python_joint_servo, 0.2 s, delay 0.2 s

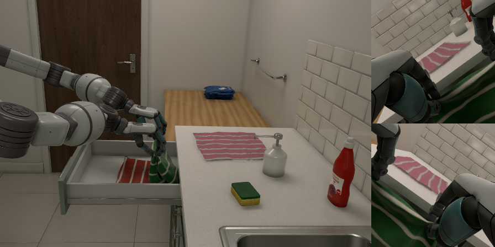R joints 88 42 -91 102 8 -62 87, 826 -123 924, 41 -1 -91, 91 -2 41, 0, tips 22 49 151, 30 69 154, 6 71 153. L joints 78 36 -75 94 16 -43 59, 858 42 928, 39 -13 -91, -86 29 -42, 1, tips 22 -49 152, 30 -69 154, 6 -72 154. Torso joints 508. Base. Camera 635 -1399 1503, 22 92 -33, 97 -22 5
right.servo_j([1.529, 0.734, -1.588, 1.788, 0.139, -1.078, 1.521])
right.gripper.move(0.000)
right.move_thumb(0.022, 0.049, 0.151)
right.move_index(0.030, 0.069, 0.154)
right.move_middle(0.006, 0.071, 0.153)
left.servo_j([1.359, 0.636, -1.306, 1.646, 0.275, -0.755, 1.037])
left.gripper.move(0.001)
left.move_thumb(0.022, -0.049, 0.152)
left.move_index(0.030, -0.069, 0.154)
left.move_middle(0.006, -0.072, 0.154)
torso.move(0.508)
base.move(0.000, 0.000, 0.000)

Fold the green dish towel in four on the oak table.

right.servo_j([1.491, 0.741, -1.589, 1.823, 0.094, -1.104, 1.546])
right.move_thumb(0.022, 0.054, 0.149)
right.move_index(0.030, 0.066, 0.152)
right.move_middle(0.006, 0.070, 0.152)
left.servo_j([1.310, 0.656, -1.295, 1.687, 0.225, -0.761, 1.062])
left.gripper.move(0.000)
left.move_thumb(0.022, -0.055, 0.150)
left.move_index(0.029, -0.065, 0.151)
left.move_middle(0.006, -0.070, 0.153)
